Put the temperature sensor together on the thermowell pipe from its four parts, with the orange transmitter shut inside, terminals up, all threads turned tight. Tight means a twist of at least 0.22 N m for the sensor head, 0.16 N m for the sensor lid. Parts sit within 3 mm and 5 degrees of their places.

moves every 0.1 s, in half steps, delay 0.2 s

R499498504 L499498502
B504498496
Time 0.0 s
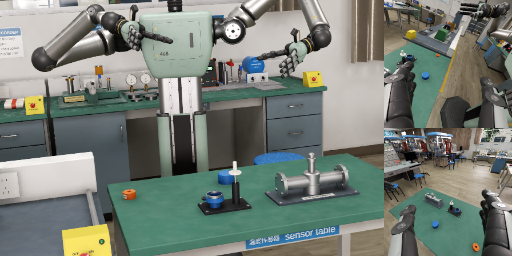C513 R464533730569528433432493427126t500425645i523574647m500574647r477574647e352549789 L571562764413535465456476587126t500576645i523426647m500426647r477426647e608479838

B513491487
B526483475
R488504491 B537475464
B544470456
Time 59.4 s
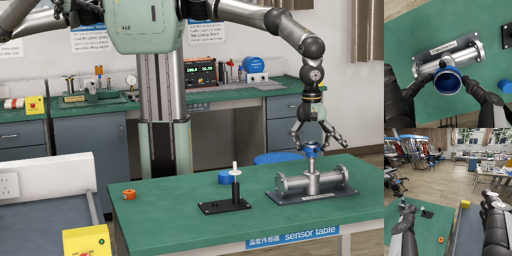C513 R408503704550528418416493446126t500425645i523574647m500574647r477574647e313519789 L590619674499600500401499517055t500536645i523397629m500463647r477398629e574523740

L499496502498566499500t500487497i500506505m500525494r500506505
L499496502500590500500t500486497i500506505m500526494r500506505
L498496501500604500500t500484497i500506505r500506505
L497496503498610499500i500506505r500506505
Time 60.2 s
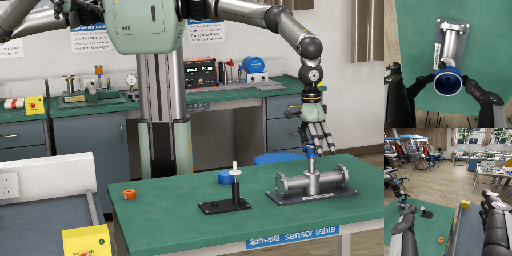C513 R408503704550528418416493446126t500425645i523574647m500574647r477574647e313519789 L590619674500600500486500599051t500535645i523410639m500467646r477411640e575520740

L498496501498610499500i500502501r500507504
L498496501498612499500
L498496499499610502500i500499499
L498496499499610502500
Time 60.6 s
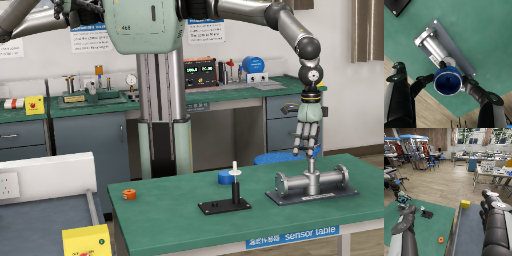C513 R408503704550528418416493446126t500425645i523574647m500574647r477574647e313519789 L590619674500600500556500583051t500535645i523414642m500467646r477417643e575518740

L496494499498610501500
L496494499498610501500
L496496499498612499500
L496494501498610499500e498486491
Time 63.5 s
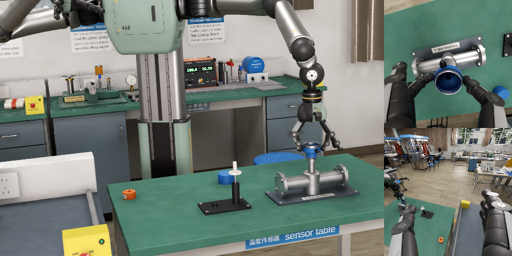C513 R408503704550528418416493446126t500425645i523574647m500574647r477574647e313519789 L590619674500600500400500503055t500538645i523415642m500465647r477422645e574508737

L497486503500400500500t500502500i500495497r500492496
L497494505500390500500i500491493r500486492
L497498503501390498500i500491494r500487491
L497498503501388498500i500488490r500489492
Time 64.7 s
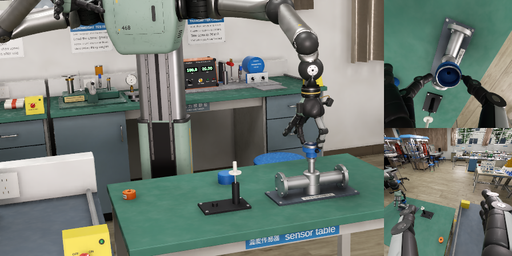C513 R408503704550528418416493446126t500425645i523574647m500574647r477574647e313519789 L589615674500600501559500419060t500540645i523398630m500462647r477399631e576513740

L497498503501386498500
L499498502501386498500
L498496501500388500500
L497498503500390500500r500497497
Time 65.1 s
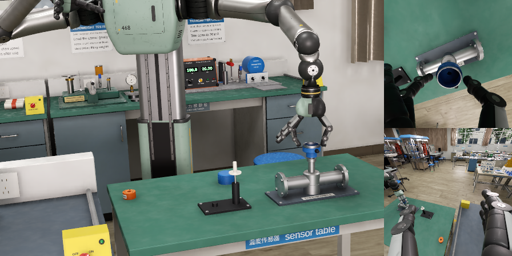C513 R408503704550528418416493446126t500425645i523574647m500574647r477574647e313519789 L589615674500600500600500490060t500540645i523398629m500462647r477400631e576515740

L497498503500388500500e497504497
L499498504501388498500
L499496502501386498500
L497498503500386500500
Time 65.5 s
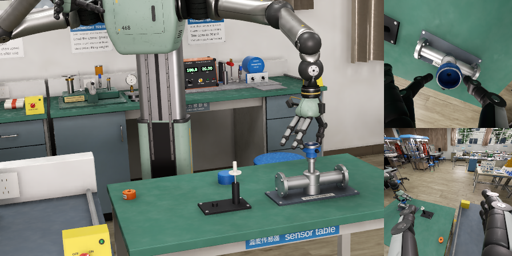C513 R408503704550528418416493446126t500425645i523574647m500574647r477574647e313519789 L589615674500600500566500575060t500540645i523398629m500462647r477399631e576517741

L498498501500390500500
L499498502500388500500
L499498504501388498500
L499502504501388498500
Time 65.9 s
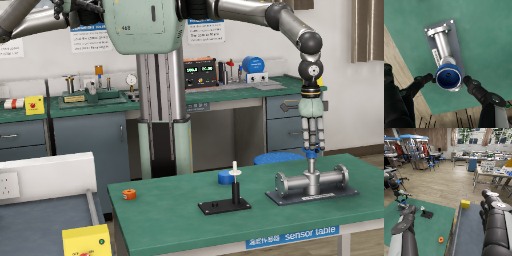C513 R408503704550528418416493446126t500425645i523574647m500574647r477574647e313519789 L590615674500600500498500600060t500540645i523398629m500462647r477399631e576519741

L497508503500390500500
L499514504500390500500e491514494
L499518504501396498500e490512491
L497512503501436498500
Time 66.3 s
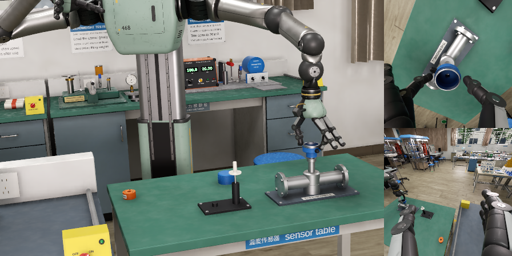C513 R408503704550528418416493446126t500425645i523574647m500574647r477574647e313519789 L590616674500600500424499565061t500540645i523398629m500462647r477399631e575522741

L497502503498478499500
hold
hold
L499498504500498500500t500498500m500502500r500498498
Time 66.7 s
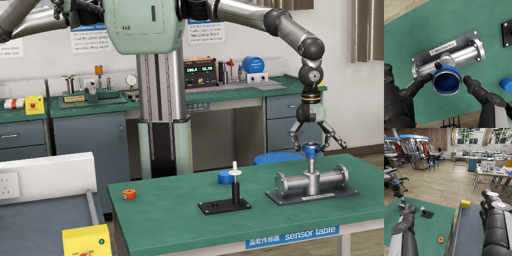C513 R408503704550528418416493446126t500425645i523574647m500574647r477574647e313519789 L590620674500600500402500520061t500540645i523398629m500462647r477399631e574523741

L497498503500494500500t500495500m500505500
L498498501
L498496501500498500500t500495500m500501500
L497496503t500495500
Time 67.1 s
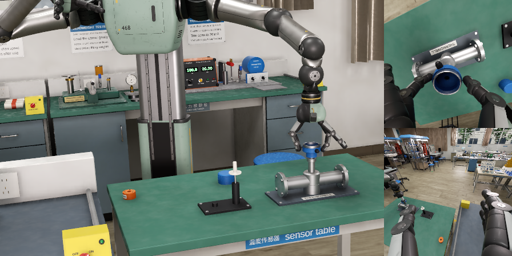C513 R408503704550528418416493446126t500425645i523574647m500574647r477574647e313519789 L590619674500600500402500518058t500539645i523398629m500462647r477400632e575523741

L497496503500506500500t500495500
L499498504500534500500t500499500m500502499
L499498502500568500500t500495499i500502502m500512498r500499499
L499496502498592499500t500489498i500506505m500521496r500502501
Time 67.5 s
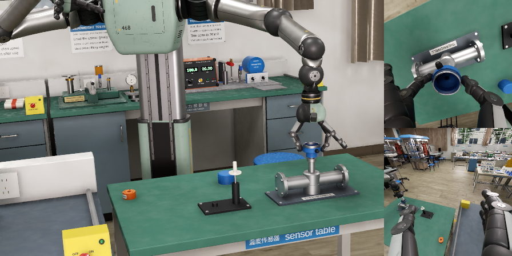C513 R408503704550528418416493446126t500425645i523574647m500574647r477574647e313519789 L590619674500600500402500518054t500534645i523398629m500462647r477400632e574523741

L498496501498602501500t500485496m500525494r500505504
L498496501499608502500t500484496i500506505m500523494r500506504
L498496501500612500500t500482496i500506505m500523494r500504503
L496496501498610499500i500507505r500502502
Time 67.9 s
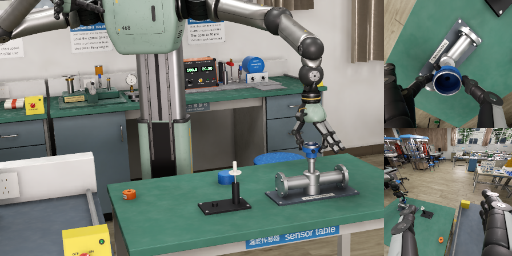C513 R408503704550528418416493446126t500425645i523574647m500574647r477574647e313519789 L590620674500600500431500572051t500534645i523402633m500466647r477405636e575522741

L496496501498610499500t500483496i500507505
L496496501500610500500e495486488
L496496499499610502500i500506503r500501500
L496496499499612502500i500504502r500502501
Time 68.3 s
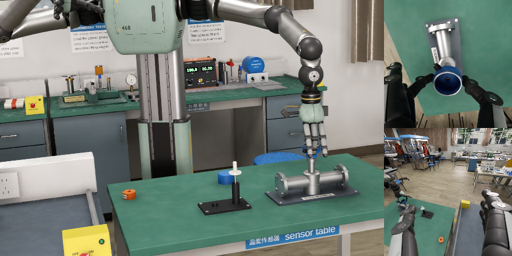C513 R408503704550528418416493446126t500425645i523574647m500574647r477574647e313519789 L590620674500600500507500600050t500534645i523409639m500466646r477411640e575521740

L496496501498610501500i500504502r500504502
L494496500498610501500i500505503r500505503
L494494500500612500500
L494494500500612500500i500504502r500505502
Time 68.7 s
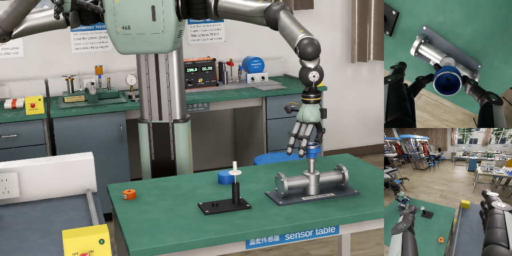C513 R408503704550528418416493446126t500425645i523574647m500574647r477574647e313519789 L590620675500600501578500562050t500534645i523415642m500466646r477412640e575518740

L494494500499612502500
L494494500499610502500
L494494500499612502500i500501500r500504502e493486494
L493494502499610502500
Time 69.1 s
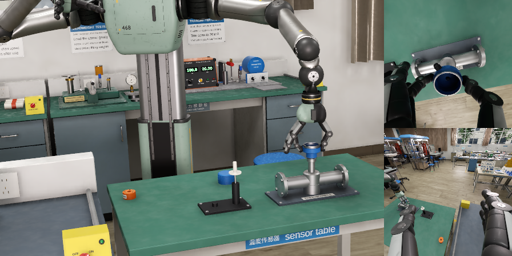C513 R408503704550529418416493446126t500425645i523574647m500574647r477574647e313519790 L590620674500600501599500485050t500534645i523420644m500466646r477419644e575516739

L493494502499612502500i500502500
L495494503499610502500
L495494503499610502500
L495494503499612502500
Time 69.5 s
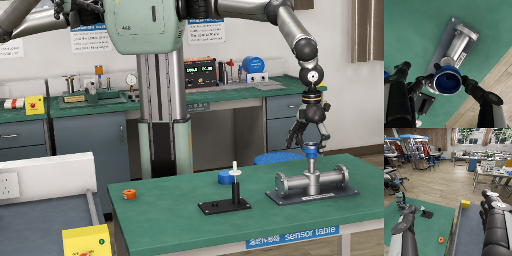C513 R408503704550529418416493446126t500425645i523574647m500574647r477574647e313519790 L590620674500600500554500416050t500534645i523421645m500466646r477422645e575514738

L495494503500610500500
L497494505500610500500
L497494505500612500500
L497494503500612500500
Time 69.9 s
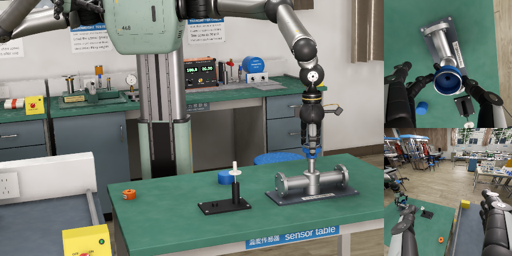C513 R408503704550528418416493446126t500425645i523574647m500574647r477574647e313519790 L590620674500600500476500403050t500534645i523423645m500466646r477423645e574512738

L499494504500610500500
L499492504500610500500
L499492504500602500500
L501492504500566500500
